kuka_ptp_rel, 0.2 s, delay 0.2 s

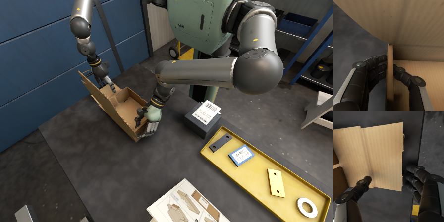R joints 110 47 -122 105 -64 14 -124, 519 -254 24, 0 14 -99, 1 -99 -14, 79, tips 0 -49 145, 23 48 147, 0 47 147, -23 47 146. L joints 101 28 -117 119 -62 -48 -96, 591 110 40, 72 -2 -69, -3 -100 0, 6, tips 0 12 144, 23 -11 146, 0 -11 146, -23 -11 146. Torso joints 713. Base. Camera 707 421 632, -38 -42 -82, -69 72 -5

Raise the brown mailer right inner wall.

R: PTP_REL {A1 0.41, A2 -1.31, A3 1.44, A4 0.61, A5 -0.64, A6 0.76, A7 2.20}
R: GRIP(78.4)
R: SET_index({index_x 0.0, index_y -0.9, index_z 0.3})
L: GRIP(0.0)
